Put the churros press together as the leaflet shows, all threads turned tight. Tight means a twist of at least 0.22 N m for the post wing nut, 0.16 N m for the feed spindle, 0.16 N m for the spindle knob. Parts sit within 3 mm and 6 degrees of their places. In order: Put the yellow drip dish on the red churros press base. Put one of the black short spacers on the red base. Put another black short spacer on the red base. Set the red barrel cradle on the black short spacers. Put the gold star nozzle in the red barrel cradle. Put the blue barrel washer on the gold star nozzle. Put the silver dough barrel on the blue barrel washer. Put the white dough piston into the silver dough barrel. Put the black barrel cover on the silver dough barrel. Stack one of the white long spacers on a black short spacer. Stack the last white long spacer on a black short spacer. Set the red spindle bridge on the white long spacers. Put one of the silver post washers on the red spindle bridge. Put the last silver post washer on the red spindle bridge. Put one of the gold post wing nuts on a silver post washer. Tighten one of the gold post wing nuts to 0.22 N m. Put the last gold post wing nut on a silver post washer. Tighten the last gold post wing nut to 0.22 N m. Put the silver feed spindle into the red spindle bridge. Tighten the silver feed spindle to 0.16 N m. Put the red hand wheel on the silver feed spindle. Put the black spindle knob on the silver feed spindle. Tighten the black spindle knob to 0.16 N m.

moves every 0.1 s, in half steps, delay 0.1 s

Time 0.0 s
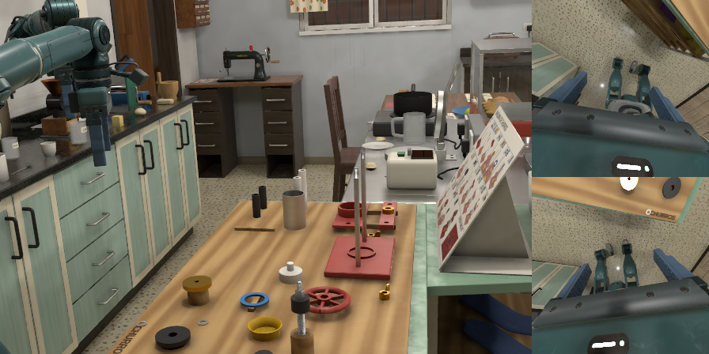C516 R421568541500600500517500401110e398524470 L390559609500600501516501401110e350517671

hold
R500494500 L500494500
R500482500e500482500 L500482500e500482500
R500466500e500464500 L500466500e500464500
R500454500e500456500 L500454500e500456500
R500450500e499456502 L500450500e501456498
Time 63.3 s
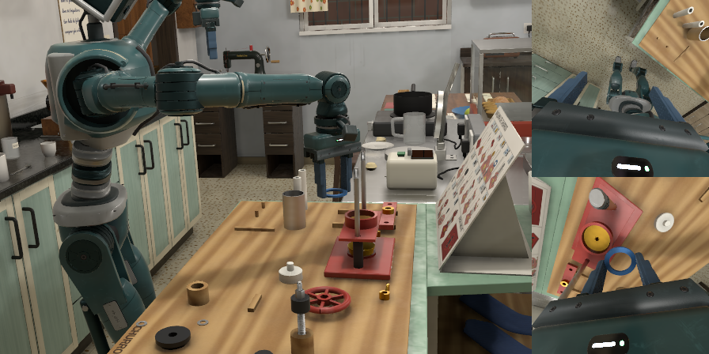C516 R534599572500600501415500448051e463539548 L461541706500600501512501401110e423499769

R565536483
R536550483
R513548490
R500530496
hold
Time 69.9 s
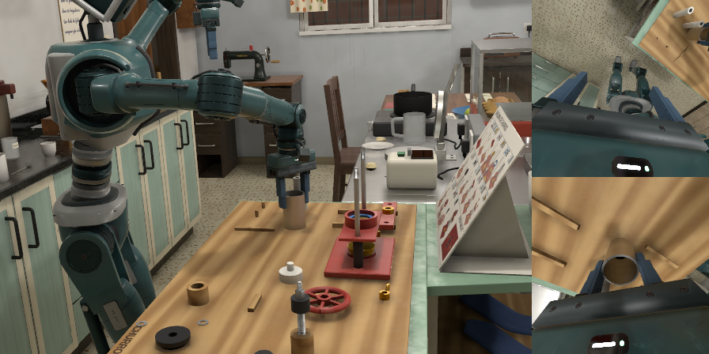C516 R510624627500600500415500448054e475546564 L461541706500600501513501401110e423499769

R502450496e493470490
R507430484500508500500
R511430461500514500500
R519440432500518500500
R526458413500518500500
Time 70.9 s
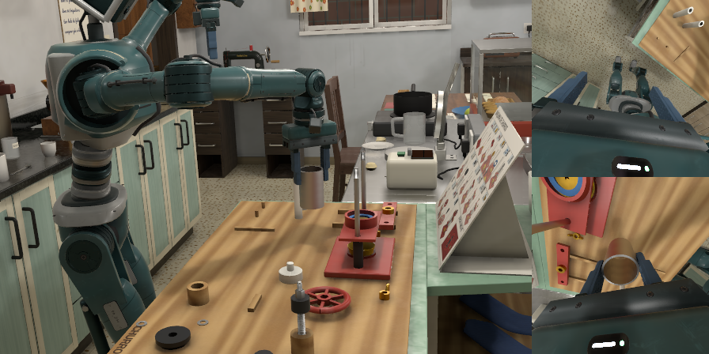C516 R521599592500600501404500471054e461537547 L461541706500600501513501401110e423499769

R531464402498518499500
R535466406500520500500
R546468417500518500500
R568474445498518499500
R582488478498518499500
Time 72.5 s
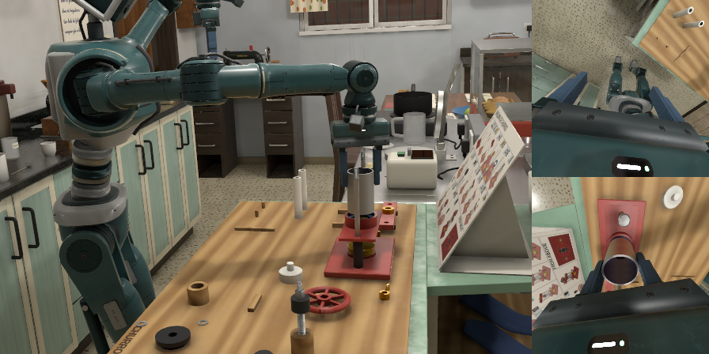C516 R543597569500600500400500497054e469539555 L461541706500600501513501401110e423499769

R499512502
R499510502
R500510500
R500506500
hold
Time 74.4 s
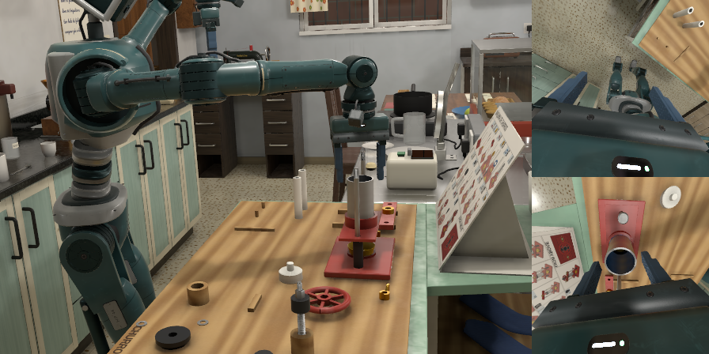C516 R543589569500600500400500497071e468535555 L461541706500600501513501401110e423499769

R465448484
R444488473
R428532466
R420552462
R421554465502500501500
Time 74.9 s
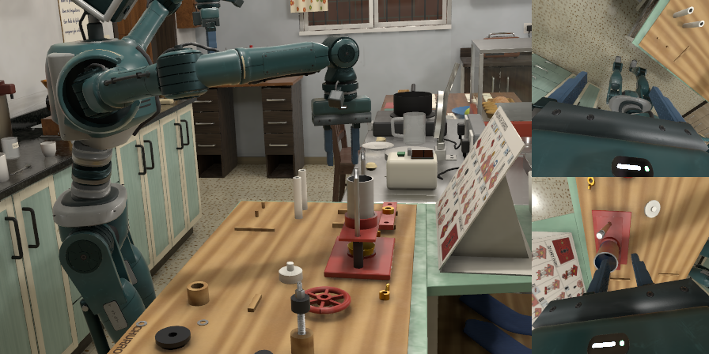C516 R529586563501600500400501497038e455535541 L461541706500600501513501401110e423499769

R421556465
R426560465
R433570468
R443578475
R458588481
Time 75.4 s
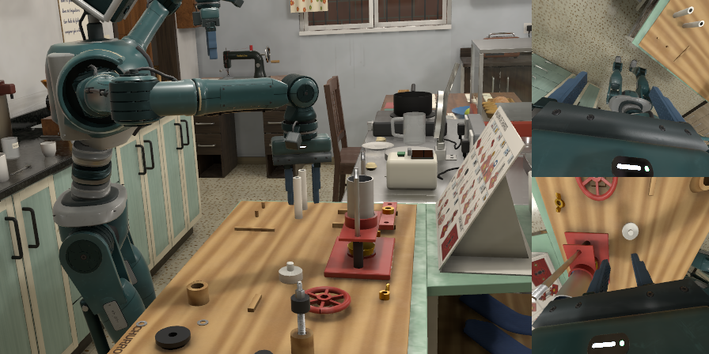C516 R510603553500600500400500497038e437543530 L461541706500600501513501401110e423499769

R473590488
R487574494
R495554498
R500528500
hold
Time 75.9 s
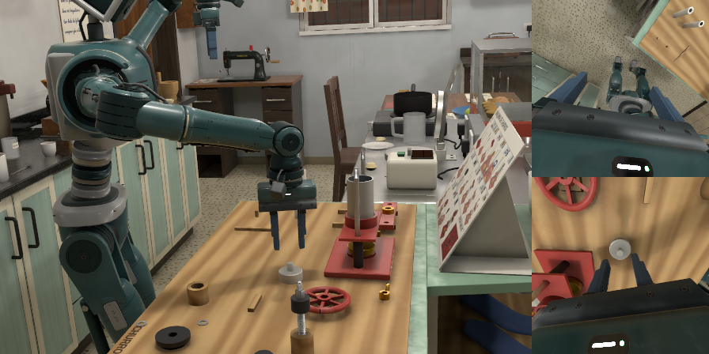C516 R505623551500600500400500497038e436547529 L461541706500600501513501401110e423499769

R500500500
R500500500
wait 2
R501514498
R501528498e508500501
R501534498e508498501
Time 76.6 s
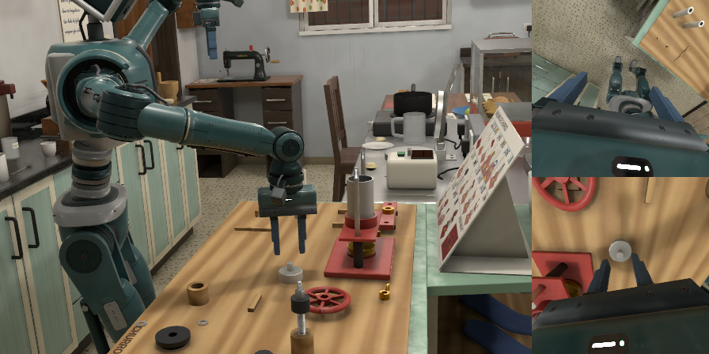C516 R505625551500600500400500497038e437547530 L461541706500600501513501401110e423499769

R500530500501500498500e508500501
R500526500
R500518500
R498510499
hold
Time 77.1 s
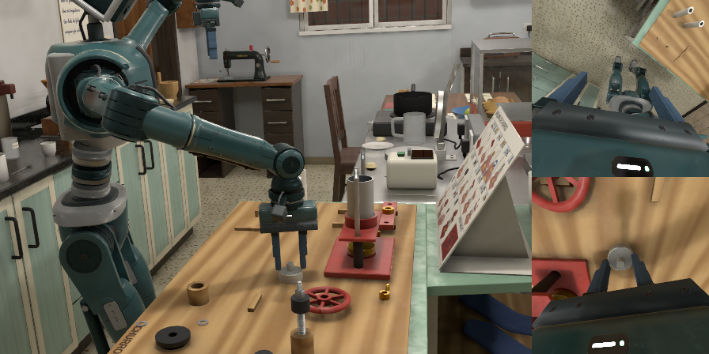C516 R505632551501600501400501497038e438547531 L461541706500600501513501401110e423499769

hold
R500500500500500500462
hold
hold
hold
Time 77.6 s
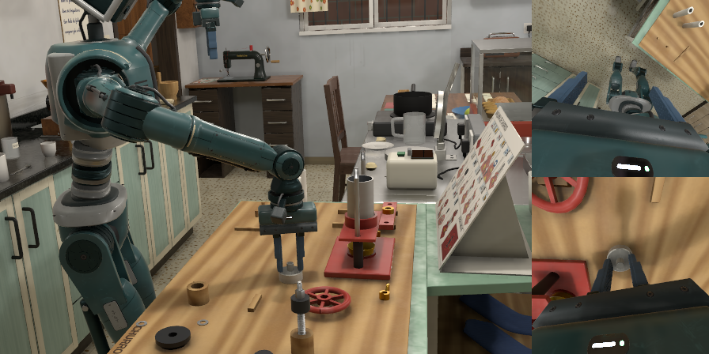C516 R505632550501600501400501497020e438547531 L461541706500600501513501401110e423499769

hold
hold
hold
hold
R500476500
R500452500
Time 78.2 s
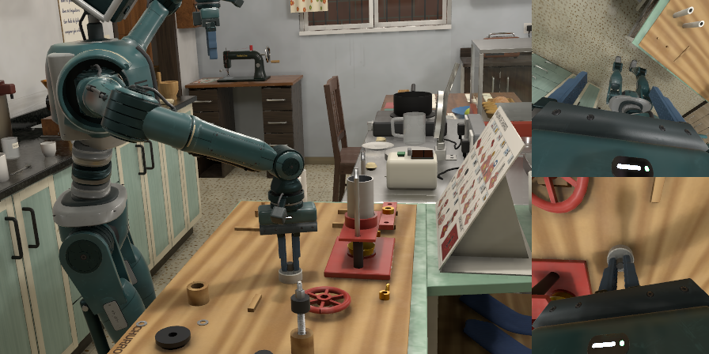C516 R505630550501600501400501497012e438547530 L461541706500600501513501401110e423499769

R500430500
R500416500
R502406501
R502404501
R509404504
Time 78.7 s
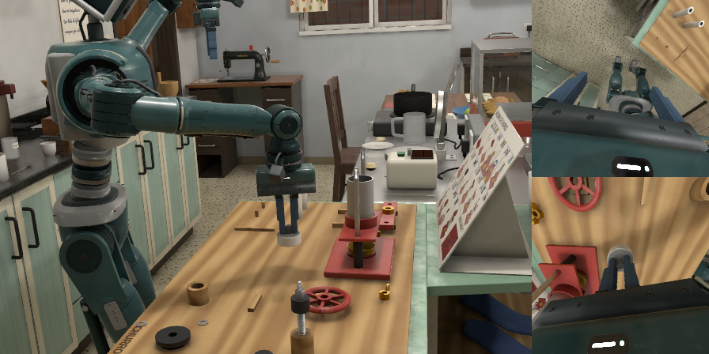C516 R505607550501600501400501497012e433544528 L461541706500600501513501401110e423499769

R520404509
R538416519
R556428527e560468527
R570446534e573464537
R580460536e580468547
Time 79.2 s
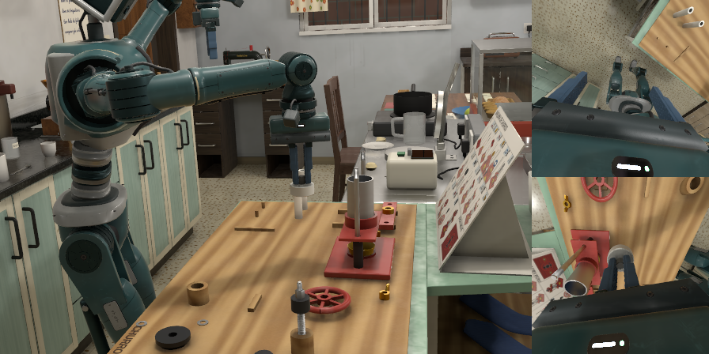C516 R517586556500600501400500497012e445537534 L461541706500600501513501401110e423499769

R586472538e580472556
R589476540
R587482541
R580490538
R555512524
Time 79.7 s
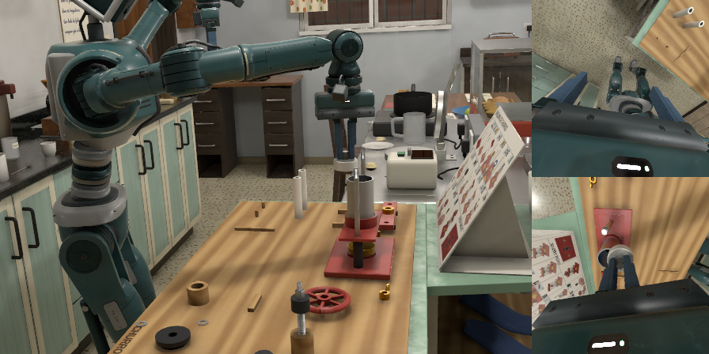C516 R539580568500600501400500497012e466532553 L461541706500600501513501401110e423499769

R526530511
R508526501
hold
hold
R500500500
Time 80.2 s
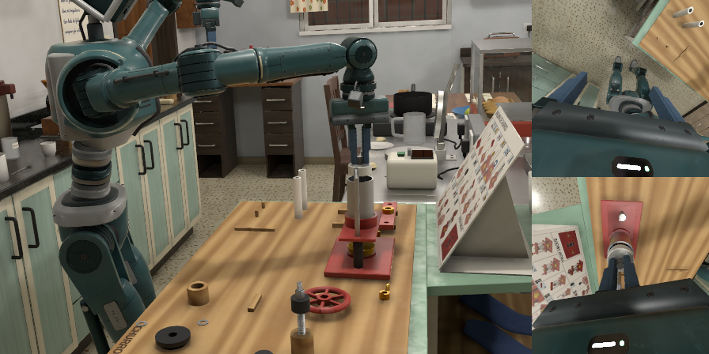C516 R543584569501600501400501497012e468534556 L461541706500600501513501401110e423499769

hold
hold
R500508500501500498500
R499518502
R500520500
R501516498
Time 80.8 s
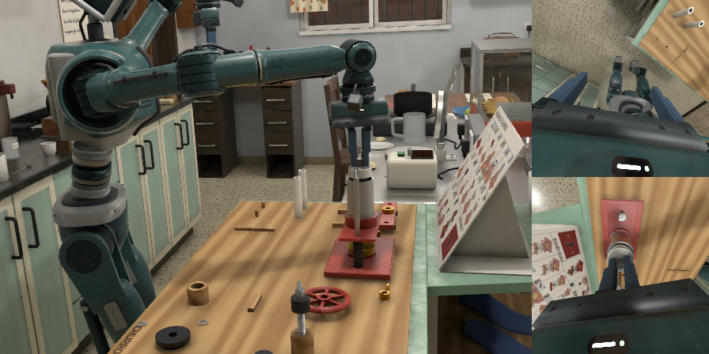C516 R543587569501600501400501497012e468535555 L461541706500600501513501401110e423499769

hold
hold
hold
R500518500
R500538500
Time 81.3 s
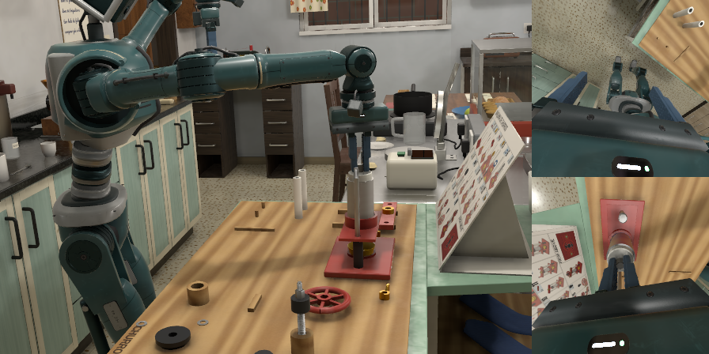C516 R543589569502600501400502497012e468536555 L461541706500600501513501401110e423499769

R500546500
R500540500
R500530500
R497520501
R500510500
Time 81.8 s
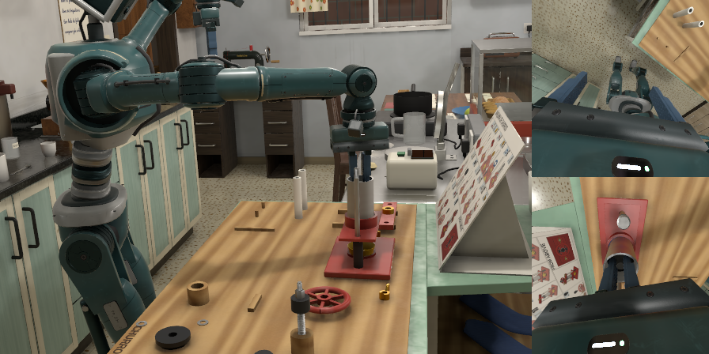C516 R543599569501600501400501497012e468540554 L461541706500600501513501401110e423499769

hold
R500500500502500501500
hold
hold
R500500500500500500510
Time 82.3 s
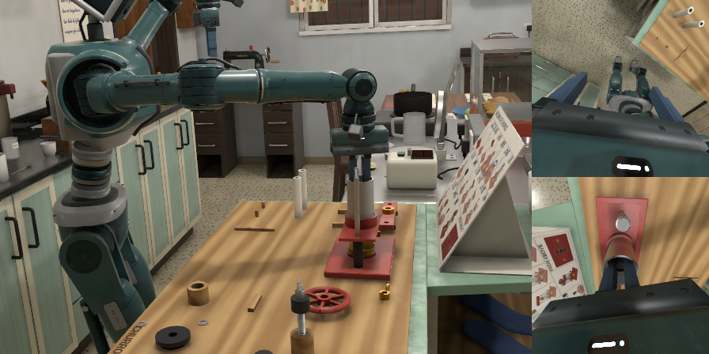C516 R543600569501600502400501497012e468540554 L461541706500600501513501401110e423499769

R500500500500500500507
hold
hold
hold
hold
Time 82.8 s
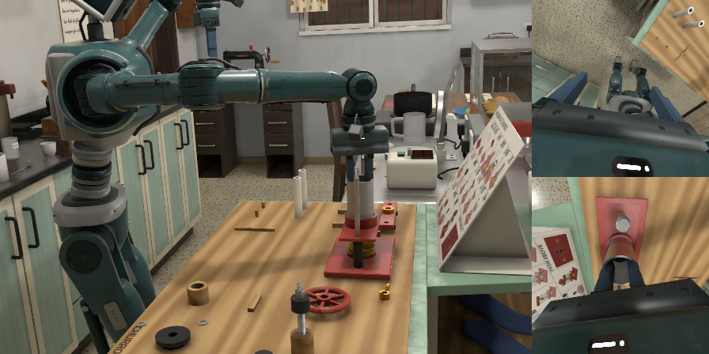C516 R543600569501600502400501497019e468540554 L461541706500600501513501401110e423499769

hold
hold
hold
R500476500
R500450500
R500434500
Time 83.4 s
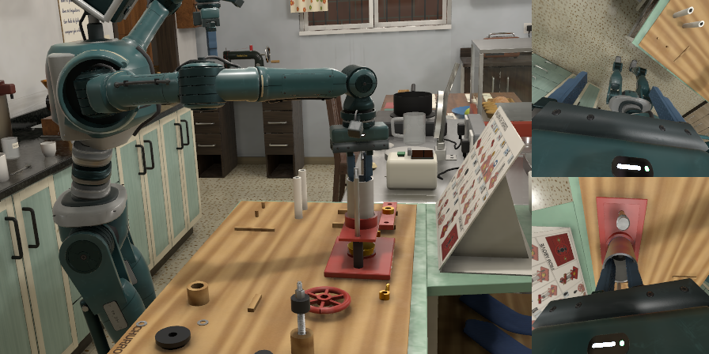C516 R543594569501600502400501497019e468538554 L461541706500600501513501401110e423499769

R496436498500500500540
R478448490499500502540
R453468477499500502540
R429498464499500502540e440498438
R417524456500500500540e422506430
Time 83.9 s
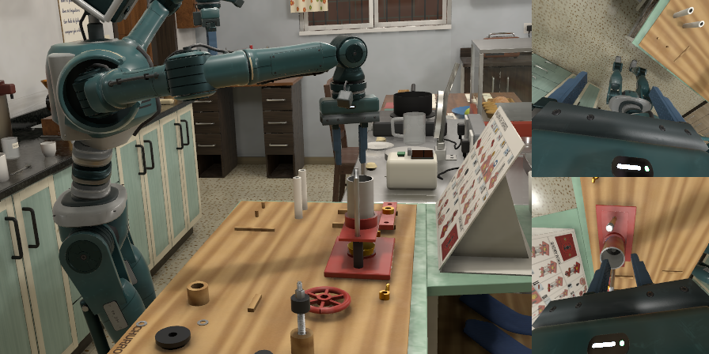C516 R534584565501600501400501497046e460534546 L461541706500600501512501401110e423499769

R409534453500500500536
R409536455
R409536455
R409538455
R412536452
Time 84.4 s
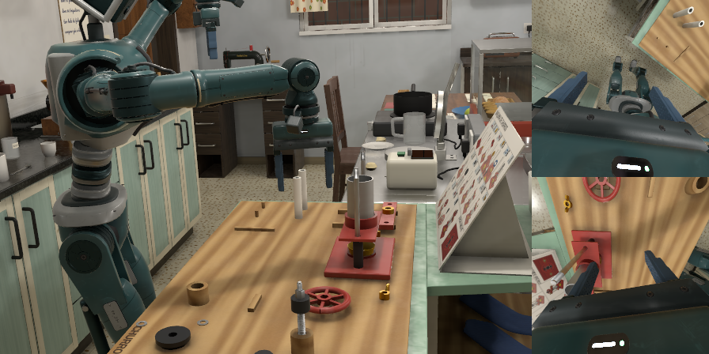C516 R509594551501600501400501497082e436541530 L461541706500600501513501401110e423499769

R412536447
R415536445
R419536442
R422536434
R426536430
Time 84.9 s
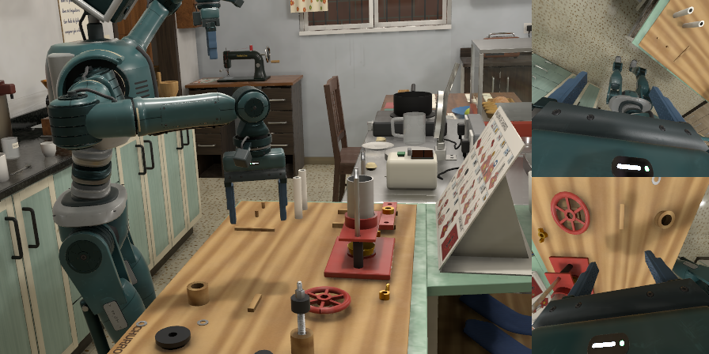C516 R487604535501600501400501497082e411549524 L461541706500600501513501401110e423499769

R432536428e430526504
R433536424
R436536423 L500500500
R435538420
R437536421
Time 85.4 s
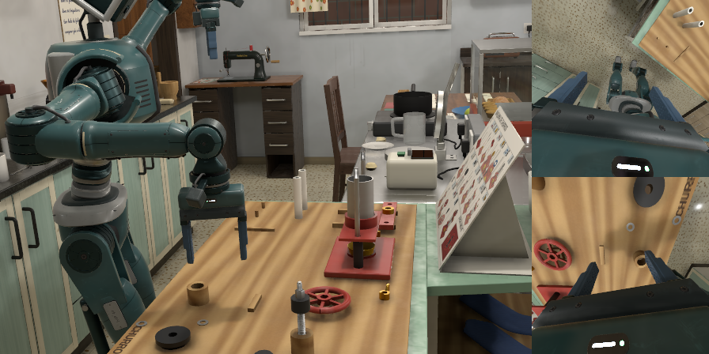C516 R469614514501600501400501497082e394554525 L461541706500600501513501401110e423499769

R437534421e463512510
R438538424497500501500
R443544431
R462546452
R482544477
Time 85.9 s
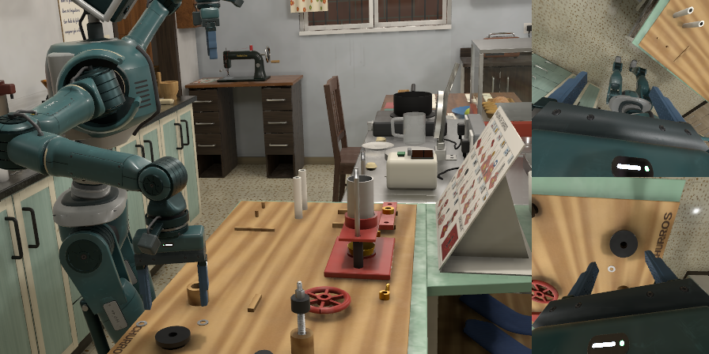C516 R454625495500600501400501497082e388556527 L461541706500600501513501401110e423499769

R496528494
hold
hold
hold
hold
R499520502e502510501
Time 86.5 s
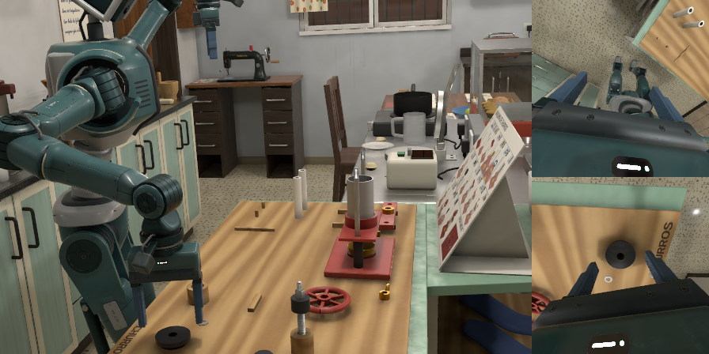C516 R454628494500600500400500497082e388556527 L461541706500600501513501401110e423499769

R501536503
R501536503
R500524500
R500512500
hold
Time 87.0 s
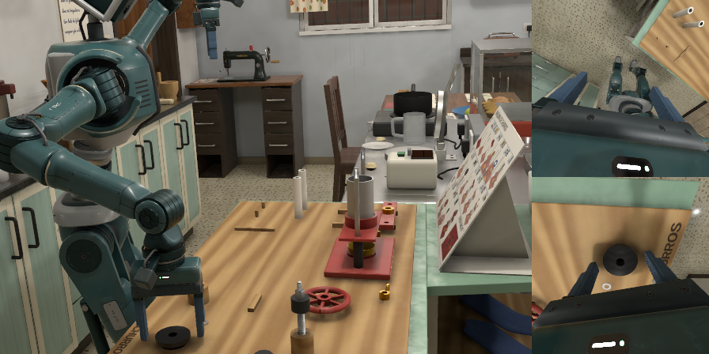C516 R454636494500600500400500497082e390557527 L461541706500600501513501401110e423499769

hold
R500500500500500500465
hold
hold
hold
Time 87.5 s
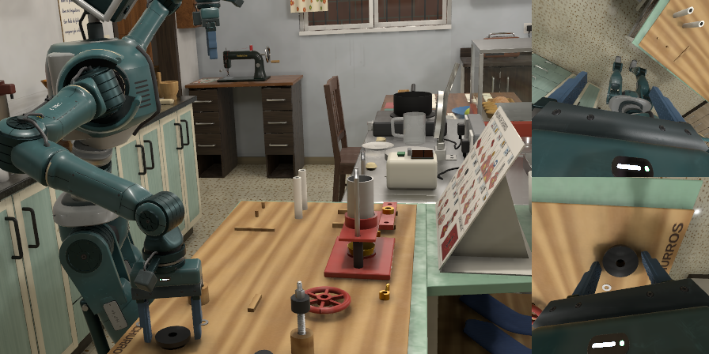C516 R454636494500600500400500497063e390557527 L461541706500600501513501401110e423499769

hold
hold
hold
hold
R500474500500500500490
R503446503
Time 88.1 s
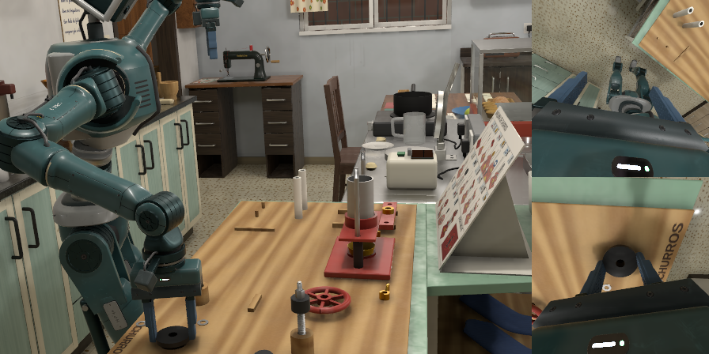C516 R454635494500600500400500497054e389557527 L461541706500600501513501401110e423499769

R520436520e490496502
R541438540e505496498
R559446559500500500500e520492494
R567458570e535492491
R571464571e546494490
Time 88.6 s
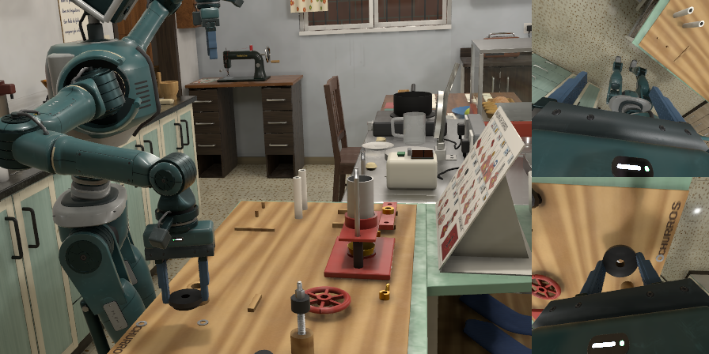C516 R463619505501600500400501497054e392555526 L461541706500600501513501401110e423499769

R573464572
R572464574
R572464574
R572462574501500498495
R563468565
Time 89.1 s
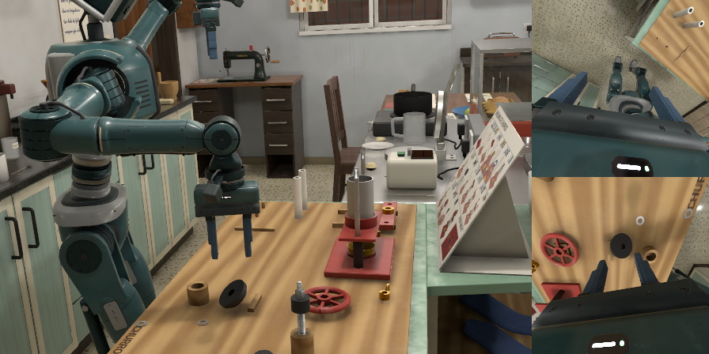C516 R482609525501600500400501497044e409550524 L461541706500600501513501401110e423499769

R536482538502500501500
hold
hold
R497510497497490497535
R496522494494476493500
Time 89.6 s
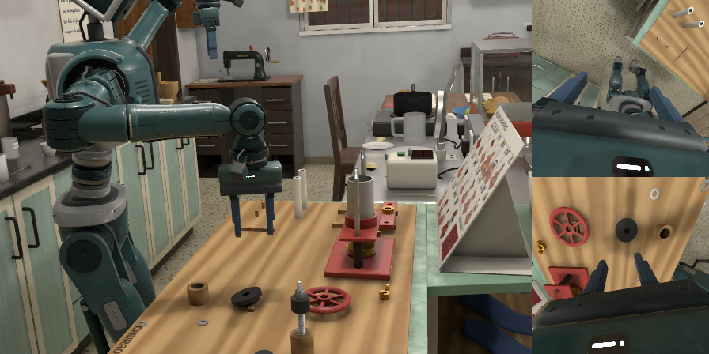C516 R489606532501600500400501496052e413549524 L461541706500600501513501401110e423499769

R490536489493462490500
R487546485490452487500
R486552483489444484500
R486554483488440484500
R488550484489446486500e459510504
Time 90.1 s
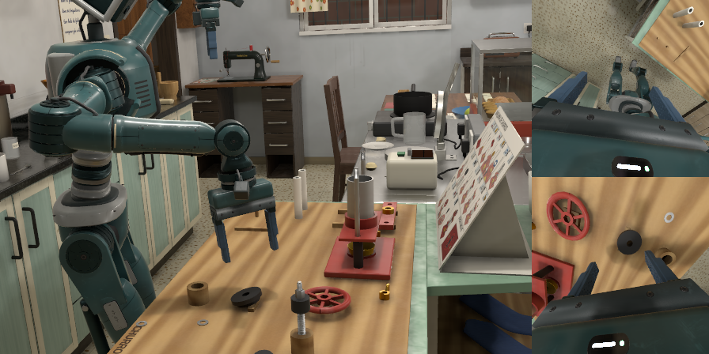C516 R486618528514599495411510455082e404550524 L461541706500600501513501401110e423499769

R489544486490454487500
R493530492493466490500
R494520495494478493500
R497510497497488497500
hold
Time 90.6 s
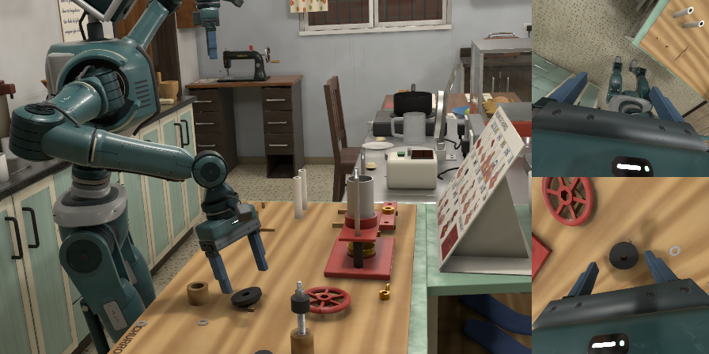C516 R484627526525597494433513427082e398552525 L461541706500600501513501401110e423499769

hold
hold
hold
R502520501
R503536499
R501536498
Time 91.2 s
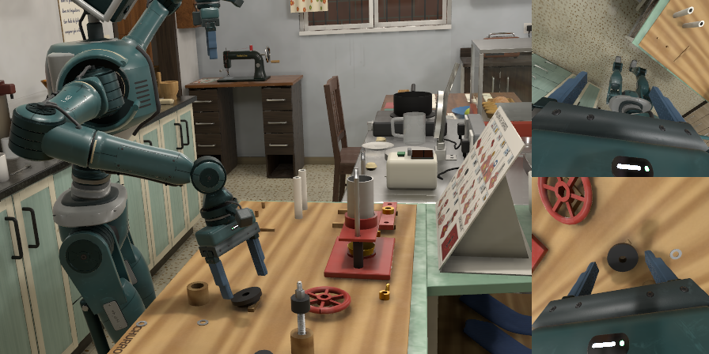C516 R484631525525597494433513427082e400551524 L461541706500600501513501401110e423499769

R500526500499500497500
hold
R499502502500500500500
R500500500
R500500500500500500465
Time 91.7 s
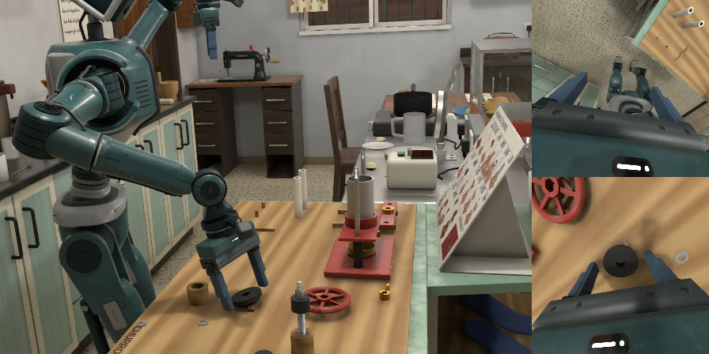C516 R484634525526596494433513427082e401551524 L461541706500600501513501401110e423499769

hold
hold
hold
hold
hold
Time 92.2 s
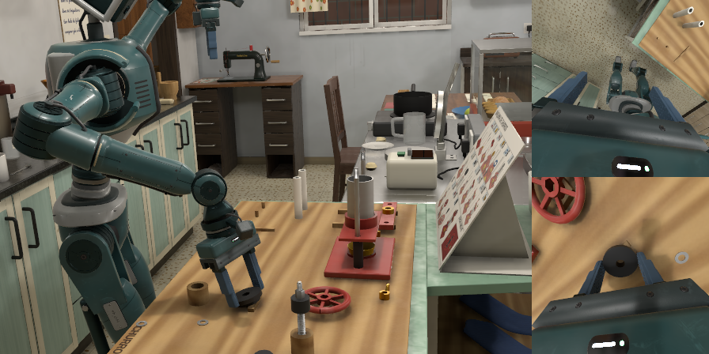C516 R484634526526596494433513427057e401551524 L461541706500600501513501401110e423499769

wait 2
R501478498499500502500
R501452498498500504500e486508502
R499430502492500512500e497508501
R504420506487500518500
R523426526491500516500
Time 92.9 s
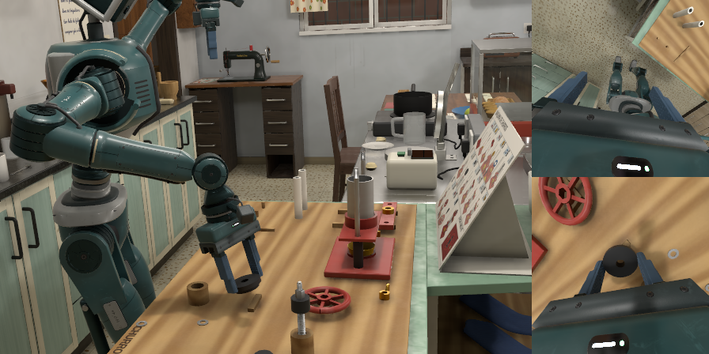C516 R484623526520597490433507426057e401551524 L461541706500600501513501401110e423499769

R547438547498500510500
R559450559501500507500
R564456564504500506500
R565458566505500504500
R565458566505500504500
